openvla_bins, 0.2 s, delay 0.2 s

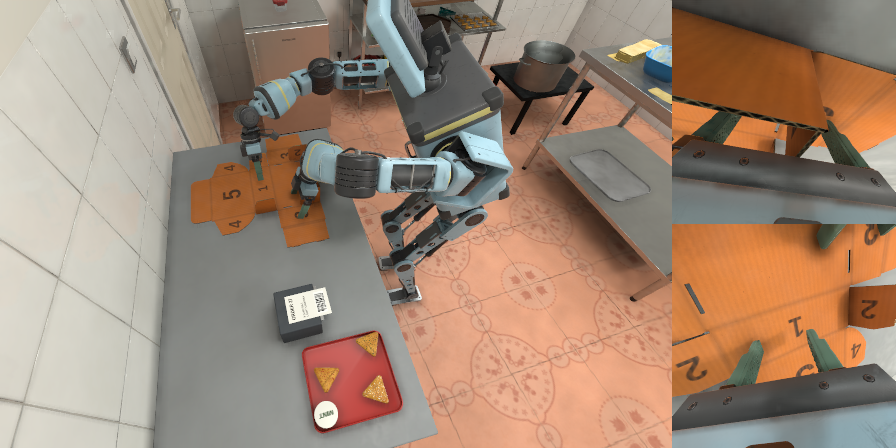R -282 -186 1219, 10 85 51, 24 47 -85, 60. L -135 -75 1165, -36 63 68, 28 77 -57, 106. Base. Camera 911, -1 -59 -81

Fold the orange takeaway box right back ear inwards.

122 102 121 144 125 130 47 128 128 128 128 128 128 247 128 128 128
